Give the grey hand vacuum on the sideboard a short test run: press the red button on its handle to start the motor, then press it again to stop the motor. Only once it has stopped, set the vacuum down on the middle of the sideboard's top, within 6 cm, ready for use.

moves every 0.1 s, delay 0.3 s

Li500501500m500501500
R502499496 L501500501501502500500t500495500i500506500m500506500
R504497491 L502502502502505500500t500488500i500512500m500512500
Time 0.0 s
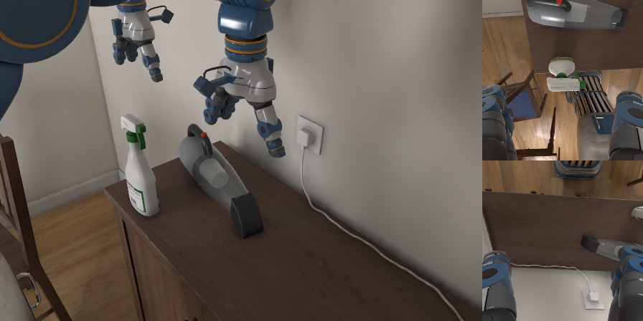C534 R504578391500600500436500577114t500428616i515570617m485570617e458514329 L446580465500600500564500423115t500572616i515429617m485429617e389516414

R509495482 L505504504503510500500t500488500i500511500m500511500
R514494473 L508506506504514500500t500489499i500511499m500511499
R518493467 L509507508505516500500t500490499i500511499m500511499
R519492463 L509507509505517499500t500489500i500511500m500511500
R520491461 L509507509505517499500t500488500i500512500m500512500
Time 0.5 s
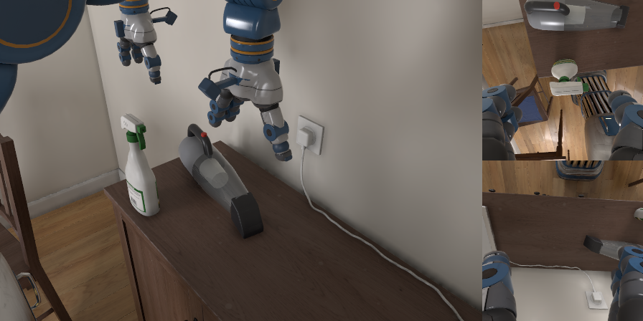C534 R507577386500600500436500577114t500428616i515570617m485570617e458513327 L448581467500600503555503417098t500561616i515441618m485441618e389516414

R520491461 L509508508505517500500t500488500i500512500m500512500
R520491462 L510508508506518500500t500488500i500512500m500512500
R520491462 L509508509506518499500t500488500i500512500m500512500
R520491463 L509509508505517499500t500493500i500506500m500506500
R518492465 L509510508505517500500t500493499i500506499m500506499
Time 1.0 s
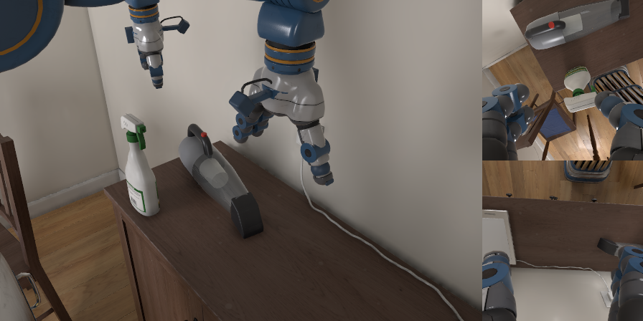C534 R517573365500600500436500577114t500428616i515570617m485570617e460510315 L453586472503599512526511404067t500546616i515456617m485456617e392519416

R514494472 L509510509505517500500t500498500i500502500m500502500
R510496481 L509510509506517499500t500496499i500503499m500503499
R505497490 L509511509506517499500t500489497i500509498m500509498
L509511509505517499500t500498500i500502500m500502500
R500499499 L509511508505517499500t500496499i500503500m500503500
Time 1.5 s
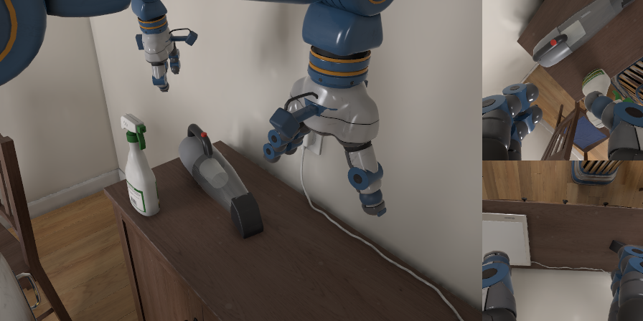C534 R527569348500600500436500577114t500428616i515570617m485570617e461510308 L458591476509598520494521402048t500536616i515465617m485465617e394522418

L509512509505517500500t500492498i500507499m500507499
L509513508505518500500t500502501i500500501m500500501
L509514509506517499500
L509514508506517499500
L509515508505517500500
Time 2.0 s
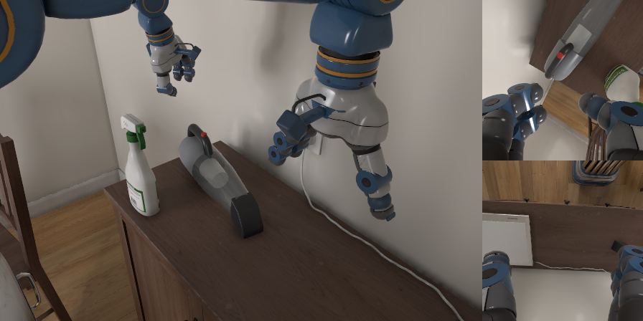C534 R528568346500600500436500577114t500428616i515570617m485570617e462510307 L464599482518595525460531414033t500527614i515472616m485472616e395527422

L509515509505517500500
L509517509505517499500i500499500m500499500
L509518508505517499500
L508518509505517500500
L507515508505515500500
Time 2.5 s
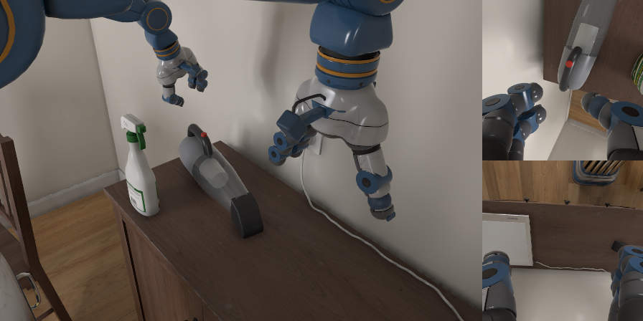C534 R528568346500600500436500577114t500428616i515570617m485570617e462510307 L469606486526592528437538432041t500533616i515469617m485469617e395532426

L506513505504511499500
L503507503502506499500
hold
hold
L500500499
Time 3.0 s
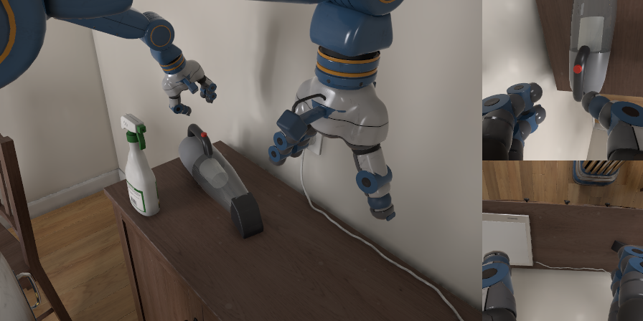C534 R528568346500600500436500577114t500428616i515570617m485570617e462510307 L473615490534590527422543455042t500533616i515469617m485469617e396540432

hold
L501500500
L506503502
L512508504500501500500
L518516505499501501500
L519522506
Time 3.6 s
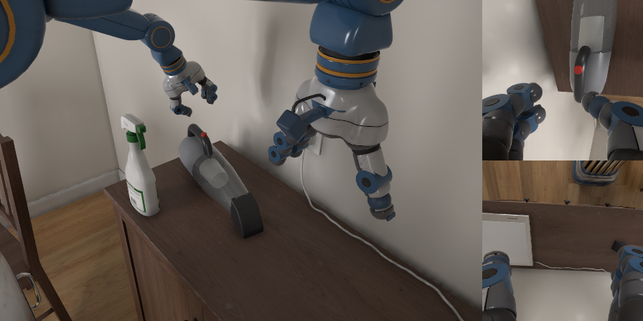C534 R528568346500600500436500577114t500428616i515570617m485570617e462510307 L474616491534590527422543454042t500533616i515469617m485469617e397542432

L514526504
L507526502500501500500
L502520501
L500514500
L500511500
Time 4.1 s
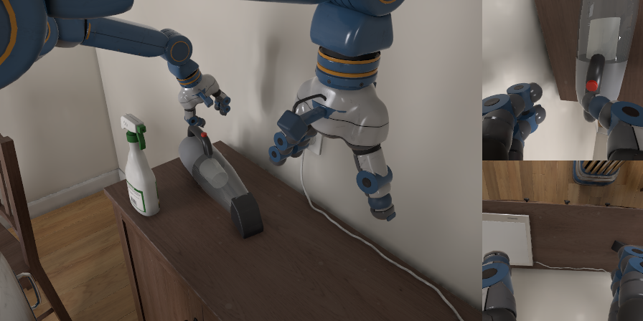C534 R528568346500600500436500577114t500428616i515570617m485570617e461510307 L481626493534591525421542455042t500533616i515469617m485469617e404554433

L500510500
hold
Lt500503501
Lt500504502
L501507500t500505502
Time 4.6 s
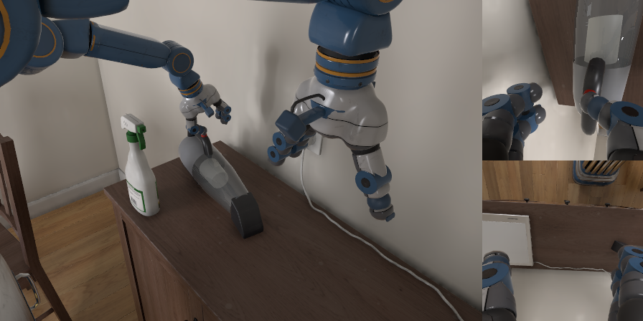C534 R528568346500600500436500577114t500428616i515570617m485570617e462510307 L481632493534591525421542455039t500530615i515469617m485469617e406560433

L501506500t500506503
L501501500
L501497501t500507503
L501493500t500507502
L500491500
L500494500t500503500
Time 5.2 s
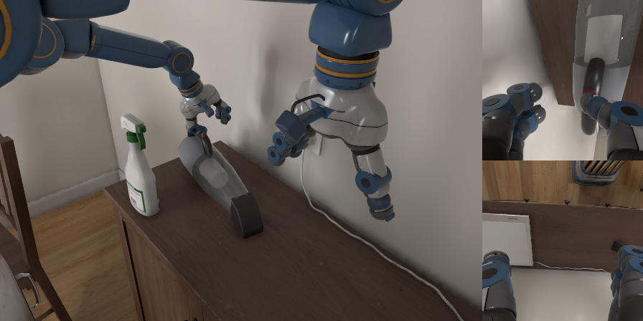C534 R528568346500600500436500577114t500428616i515570617m485570617e462510307 L482631493534591525421542455039t500531615i515469617m485469617e406560433

Lt500498499
Lt500497499
Lt500497499
hold
hold
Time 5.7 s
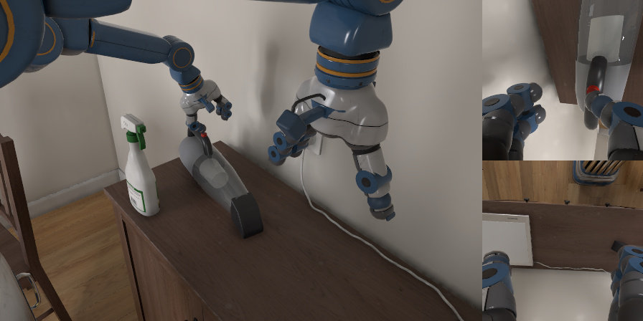C534 R528568346500600500436500577114t500428616i515570617m485570617e462510307 L482629493534591525421542455045t500536617i515469617m485469617e406559433

hold
hold
L500504499
L500509499
L499512500
L499511500
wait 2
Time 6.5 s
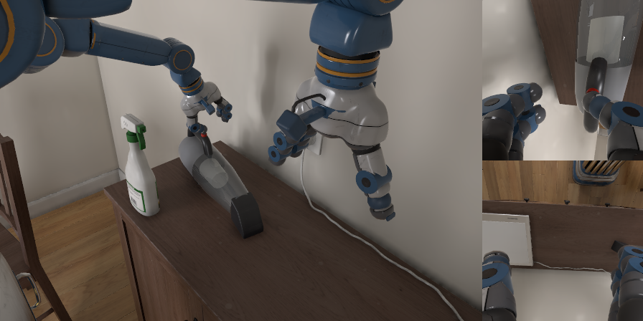C534 R528568346500600500436500577114t500428616i515570617m485570617e462510307 L482631493534591525421542455042t500533616i515469617m485469617e406559433

Lt500504502
Lt500505502
L501505501t500501502i500503500m500503500
L501498501t500500501i500503499m500503499
L499491501t500495499i500506498m500506498
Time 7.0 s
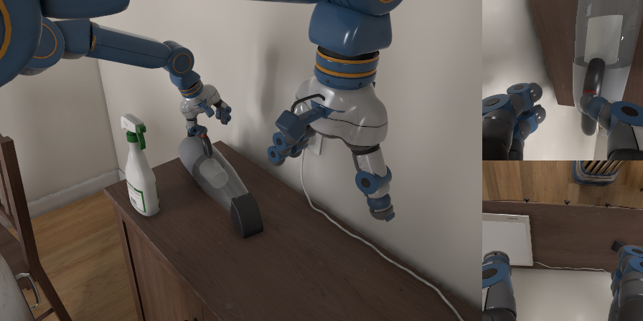C534 R528568346500600500436500577114t500428616i515570617m485570617e462510307 L482632493534591525421542455039t500530615i515469617m485469617e406560433

L491489499t500491497i500509497m500509497
L481492496t500492497i500507498m500507498
L474497496t500504501i500498501m500498501
L474503497
L484513500t500507503i500495502m500495502
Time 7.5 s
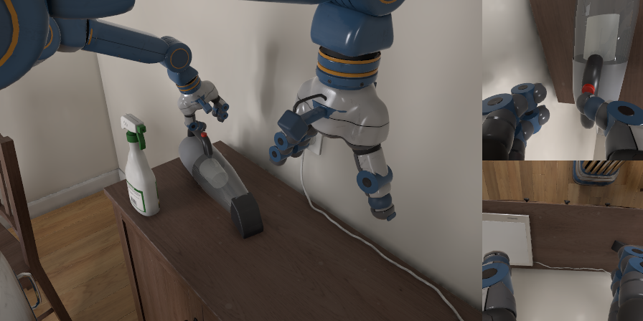C534 R528568346500600500436500577114t500428616i515570617m485570617e462510307 L479629493534591525421542455027t500525614i515475616m485475616e404556433

L497520502
L506524504
L509524505
L508521505
L506514503
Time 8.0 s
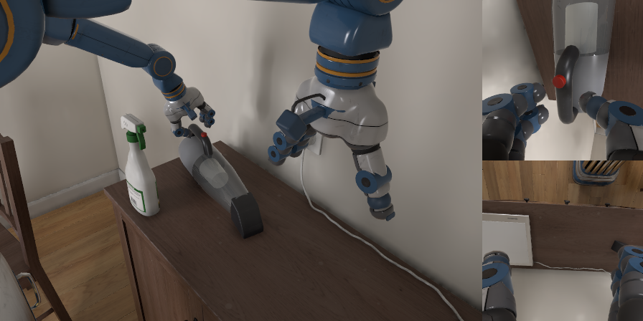C534 R528568346500600500436500577114t500428616i515570617m485570617e462510307 L471635493534591525421542455035t500530616i515472617m485472617e398551435

L503507501
hold
hold
L499499500
hold
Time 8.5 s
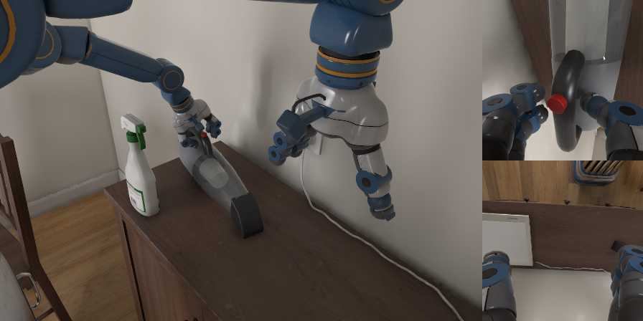C534 R528568346500600500436500577114t500428616i515570617m485570617e461510307 L475643494534591525421542455036t500530616i515472617m485472617e402561436

hold
L499499500
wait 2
Lt500499500
L499501500t500494500i500505500m500505500
L499503500
L499503500t500494500
Lt500494500i500505500m500505500
Lt500494500i500505500m500505500
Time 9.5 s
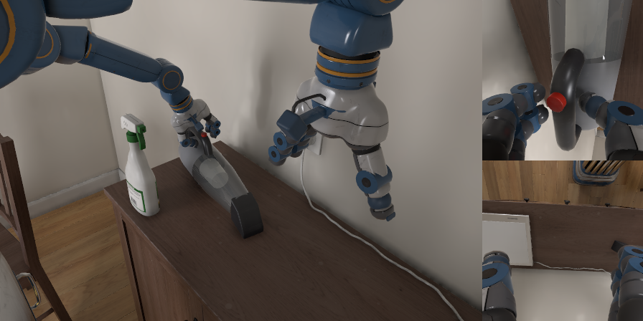C534 R528568346500600500436500577114t500428616i515570617m485570617e462510307 L474643495534591525421542455032t500528616i515473617m485473617e402561436

Lt500494500i500505500m500505500
Lt500494500i500505500m500505500
Lt500499500i500505500m500505500
Lt500498499i500501499m500501499
Lt500490494i500507496m500507496
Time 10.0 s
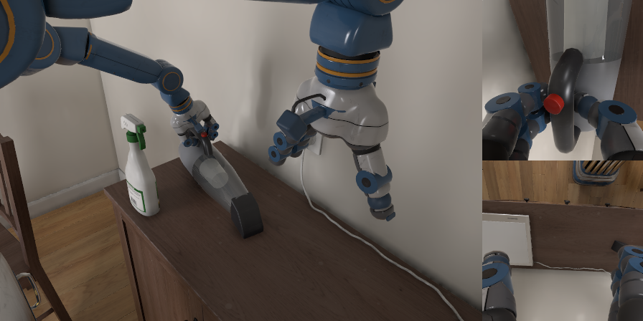C534 R528568346500600500436500577114t500428616i515570617m485570617e462510307 L474644495534591525421542455018t500520616i515480618m485479618e402562436

Lt500482488i500513492m500513492
Lt500478484i500517489m500518489
Lt500480486i500516490
hold
Lt500482487i500515491m500516491
hold
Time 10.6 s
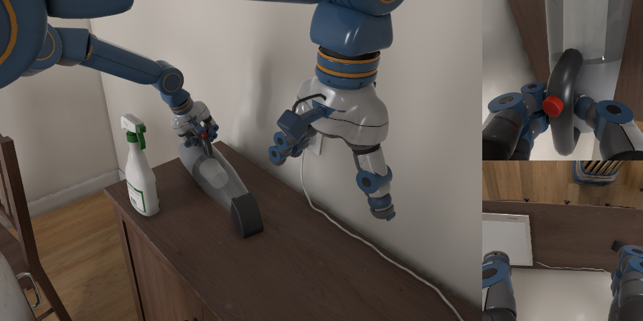C534 R528568346500600500436500577114t500428616i515570617m485570617e462510307 L474644495534591525421542455012t500516615i515483616m485482616e402562436

hold
L500495499
L501489497
L503481493
L506470488
L508459483
L510453479e497468491
L511452477e498470489
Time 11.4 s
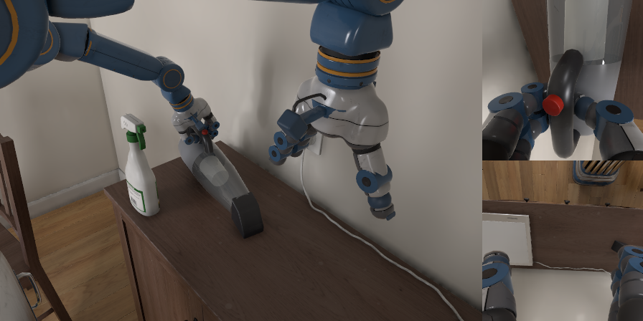C534 R528568347500600500436500577114t500428616i515570617m485570617e462510307 L476638492534591525421542455011t500516615i515483616m485483616e402557435

L512453476t500485490i499516491m499513492
L513454474
L514456474t500487492i497517490m499510494
L513461476
L509470482
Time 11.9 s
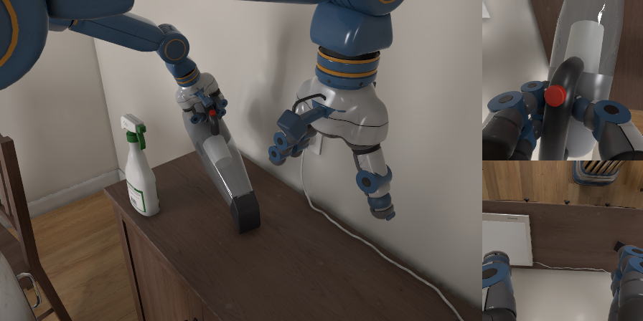C534 R528568347500600500436500577114t500428616i515570617m485570617e462510307 L483615481533591526421542456005t500512612i517483617m486487614e402541428

L505480488
L502488494t500488491i497517488
hold
hold
hold
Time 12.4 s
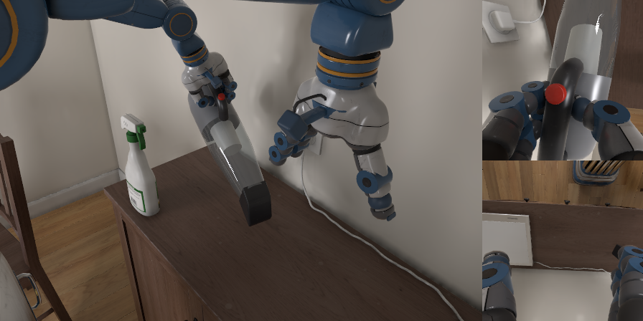C534 R528568347500600500436500577114t500428616i515570617m485570617e462510307 L488603472533591526421542456005t500512613i517483617m485487615e403535422

hold
hold
L499496498499500499500
Lt500488492i497518487
L498496498
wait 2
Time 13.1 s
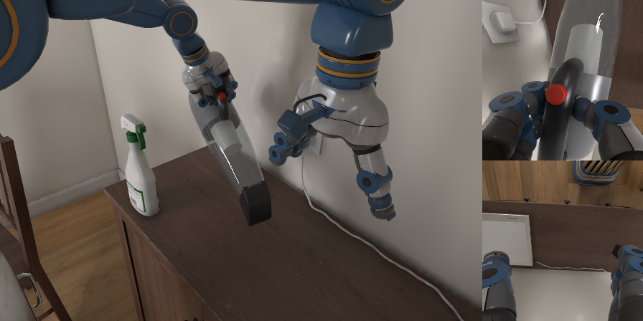C534 R528568346500600500436500577114t500428616i515570617m485570617e462510307 L488603472533591525421542456005t500512612i517483617m486487615e403535422

L502495492498500499500
L507495484497499498500
L514495473496497497500
L519495465495496497500
L524496457493496497500
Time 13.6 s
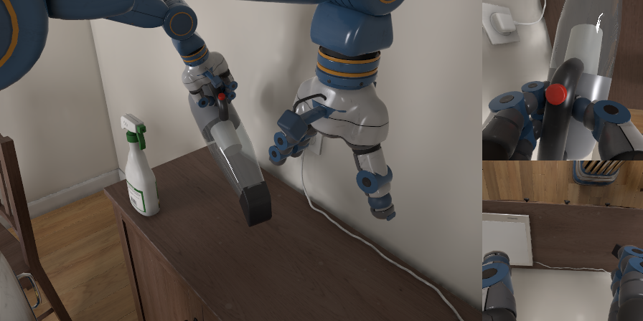C534 R528568347500600500436500577114t500428616i515570617m485570617e462510307 L488603472534591525421541455005t500512612i517483617m486487615e403535422

L526497453492495497500t501489493i496519486m499509495
L527496452492495497500
L527495452492495497500
L527495452492495497500
L527496451492495496500
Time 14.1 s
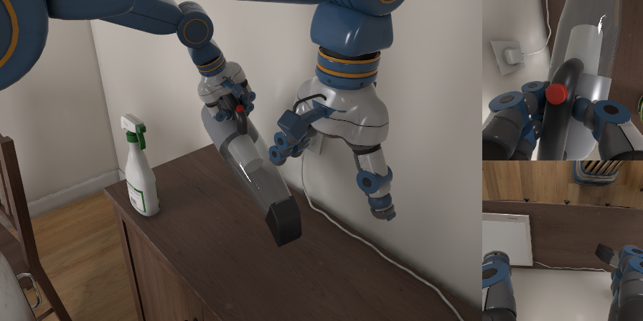C534 R528568346500600500436500577114t500428616i515570617m485570617e462510307 L500603452536592519426540446005t500512612i517483617m486487614e410534415

L527496452492495496500
L527495452492495496500
L527496452492495497500
L526498453492495497500
L524504456492496496500t501489493i496519485m498507496
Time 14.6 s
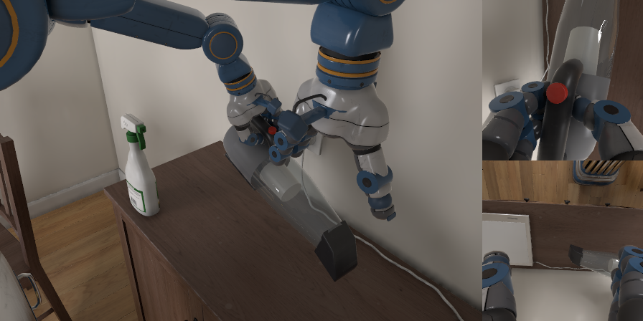C534 R528568346500600500436500577114t500428616i515570617m485570617e461510307 L517603424538592509434534433004t500512613i516483617m486488614e422539402

L522513462493496496500
L517525472494497497500
L512536482496498498500
L506545492
L502549498t501489493i496520484
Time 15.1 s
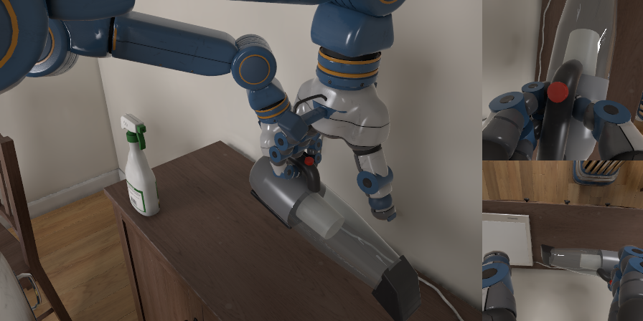C534 R528568346500600500436500577114t500428616i515570617m485570617e461510307 L531609401541591502441528424004t500513613i516483617m486488614e432550391

L501546501499500498500
L501540501
L500529501
L499519500
L499513500
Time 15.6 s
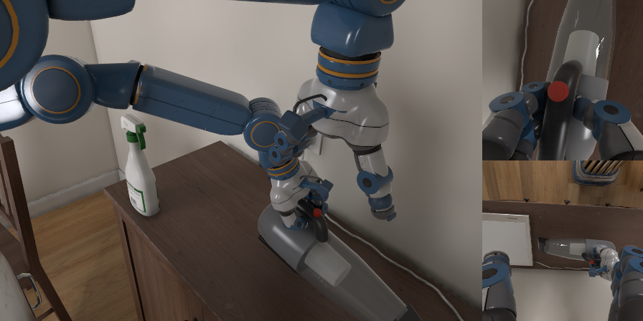C534 R528568346500600500436500577114t500428616i515570617m485570617e461510307 L534633398542591501442527423005t500513613i516483617m486488614e436563389

L499510499
L500505499
hold
hold
L499499500501500501500t501492495i498515489m499505497
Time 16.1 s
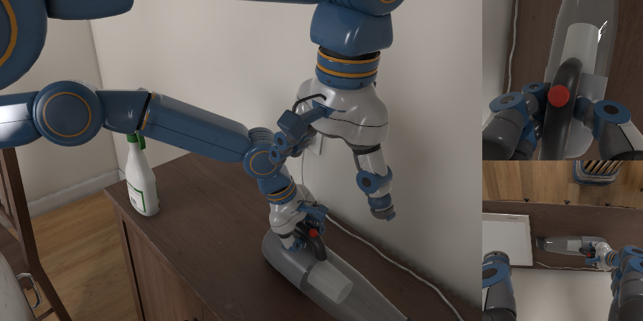C534 R528568346500600500436500577114t500428616i515570617m485570617e461510307 L534645398543590500443527422004t500513613i516484615m485488614e437572390

L499498500t500497498i499506497m500502499
L499497499t500501500i499500500m500499500
L499497499501500500500t500501500i500499500m500499500
Lt500502500i500499500m500498500
Lt500502499i500499499m500498499
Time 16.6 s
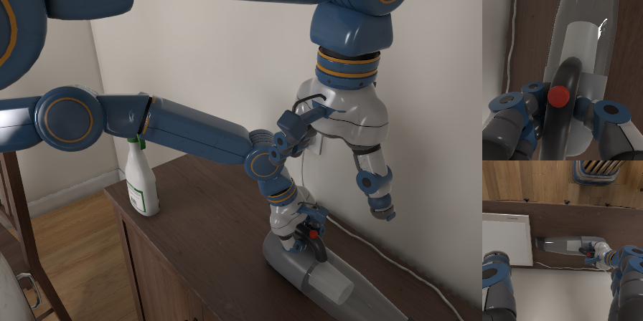C534 R528568346500600500436500577114t500428616i515570617m485570617e462510307 L534645398542591500443527422005t500513613i516483616m485487615e438573389

Lt500507500i500495499m500494500
Lt500515501i500487500m501485501
Lt500523501i499480500m501480501
Lt500525500i500478501m501474500
Lt500520501i500481501m500479501
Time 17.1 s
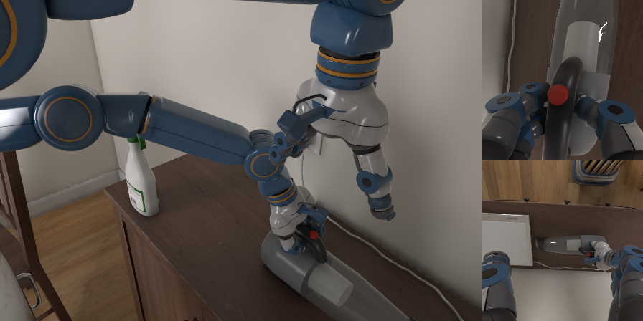C534 R528568346500600500436500577114t500428616i515570617m485570617e462510307 L534645398543591500443527423014t500518614i516480616m484484615e438573389

L499500500t500511501i500489501m500486501
L497495500
L493487500t500502500
L489477499
L486468499e489459511
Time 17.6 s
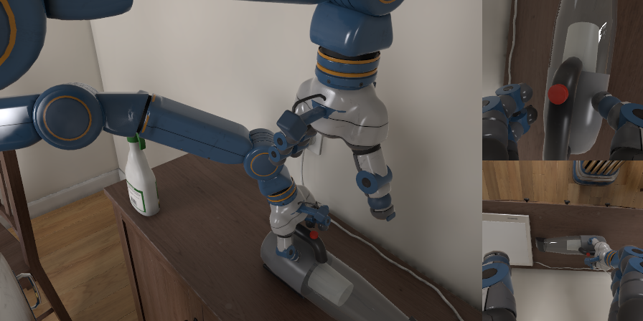C534 R528568346500600500436500577114t500428616i515570617m485570617e462510307 L534645398542591500443527423066t500545616i515457617m485457617e438572389

L485460500i500499500e486457510
L486456501
L489457499
L493462499
L495472500
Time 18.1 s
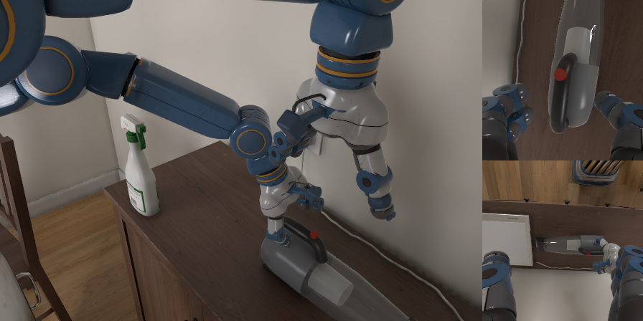C534 R528568346500600500436500577114t500428616i515570617m485570617e462510307 L528631398543590501443528423070t500547616i515455617m485455617e433554393

L497482500
L499491500
hold
L500499499
hold
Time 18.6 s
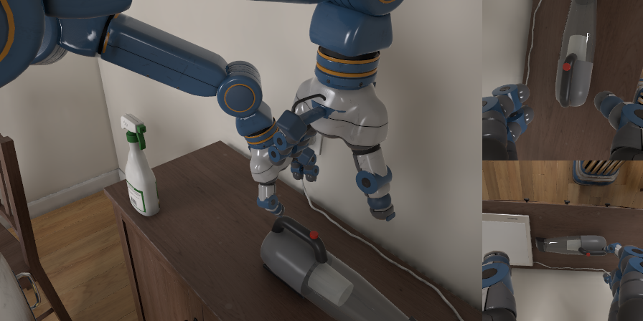C534 R528568346500600500436500577114t500428616i515570617m485570617e462510307 L525613398543590500443527423070t500547616i515455617m485454617e428541394

hold
L499500500
hold
hold
hold
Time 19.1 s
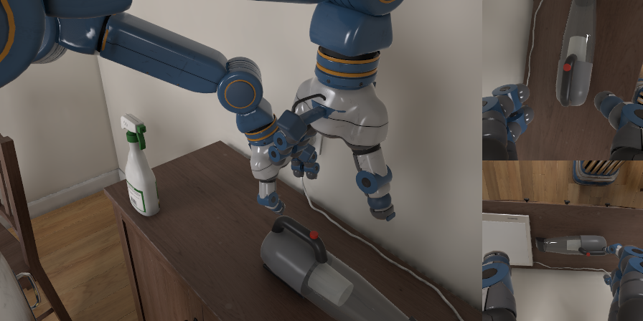C534 R528568346500600500436500577114t500428616i515570617m485570617e462510307 L525613398542591500443527423070t500547616i515455617m485454617e428541393

hold
hold
hold
hold
hold
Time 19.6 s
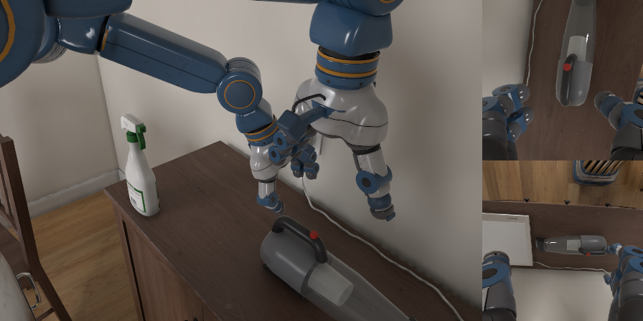C534 R528568346500600500436500577114t500428616i515570617m485570617e462510307 L525613398542591500443527423070t500547616i515455617m485454617e427541393

done
